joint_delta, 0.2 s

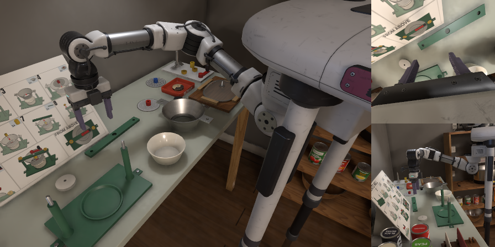R joints -4 111 -85 91 -69 94 -93, 570 416 927, 0 0 -100, 15 -99 0, 76. Torso joints 499. Base. Camera -64 517 1360, 66 -44 -61, -56 -83 1

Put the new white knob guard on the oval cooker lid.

R412498482436494504508500 B500500500
